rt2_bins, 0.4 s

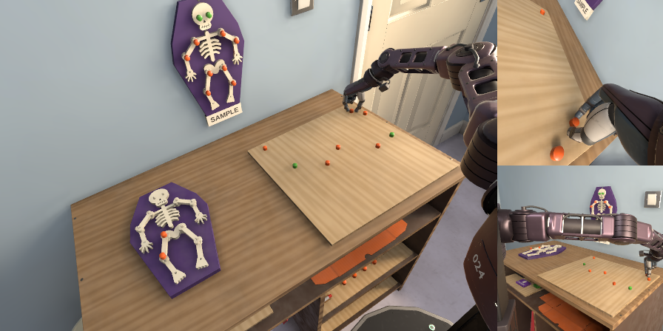R 188 -707 22, 0 0 -100, 96 -28 0, 9, tips 13 23 105, 13 52 106, 5 37 62, -8 34 55, -17 32 50. Base. Camera 385 197 640, 17 -70 -69, -99 -10 -13

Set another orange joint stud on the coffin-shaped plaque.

0 128 128 128 128 128 128 255 128 130 128 129 124 128 128 128 128 128 128 128 128 128 128 128 128 128
